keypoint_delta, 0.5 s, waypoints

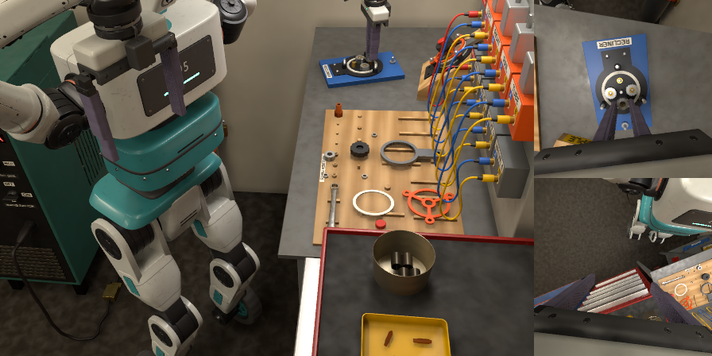R -222 504 699, 0 100 0, 63 0 77, 128. L 266 894 1569, 0 100 0, -15 0 99, 26. Base. Camera 954, -5 66 75, 100 7 0

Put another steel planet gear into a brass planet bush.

R500500500 L500504500502501488499500510
